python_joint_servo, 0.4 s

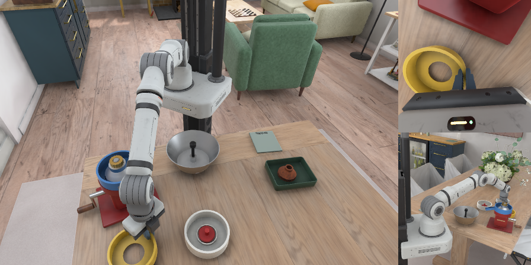R joints -24 69 50 0 61 126, 724 299 32, 0 0 -100, -98 20 0, 6. Torso joints 485. Base. Camera 972 600 756, -67 -35 -66, -47 88 0
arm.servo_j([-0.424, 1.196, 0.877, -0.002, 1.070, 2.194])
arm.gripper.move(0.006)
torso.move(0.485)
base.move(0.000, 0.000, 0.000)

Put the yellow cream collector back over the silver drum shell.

arm.servo_j([-0.422, 1.158, 0.902, -0.002, 1.082, 2.166])
arm.gripper.move(0.005)
